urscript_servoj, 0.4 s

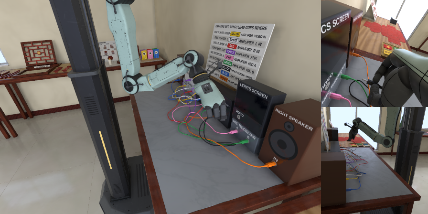R joints 35 -5 124 -25 -87 61, 410 -313 938, 28 -3 -96, -11 -99 0, 0, tips 22 43 128, 25 66 131, 8 54 76, -13 51 67. Torso joints 713. Base. Camera 100 -817 1310, 12 87 -49, 98 -17 -6
servoj([0.6090, -0.0894, 2.1711, -0.4352, -1.5187, 1.0666])
rq_move(255)
set_thumb([0.022, 0.043, 0.128])
set_index([0.025, 0.066, 0.131])
set_middle([0.008, 0.054, 0.076])
set_ring([-0.013, 0.051, 0.067])
set_torso([0.713])
set_base([0.000, 0.000, 0.0000])

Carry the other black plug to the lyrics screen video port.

servoj([0.5733, -0.1002, 2.0899, -0.3742, -1.3937, 1.0234])
rq_move(254)
set_thumb([0.025, 0.062, 0.118])
set_index([0.029, 0.047, 0.119])
set_base([0.000, 0.000, 0.0001])
